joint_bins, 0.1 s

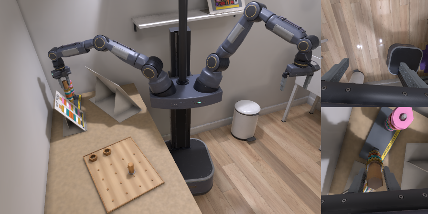R joints 116 47 36 37 -24 81 -138, -74 -798 1001, 0 0 -100, -68 74 0, 38. L joints 31 13 -2 83 -17 73 -29, 387 497 1120, 0 0 -100, 0 -100 0, 110. Torso joints 588. Base. Camera 1331 -228 1730, -82 4 -57, 8 100 -5

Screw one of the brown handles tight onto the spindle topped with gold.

128 128 128 128 128 128 128 1 128 128 128 128 128 128 128 255 128 128 128 128
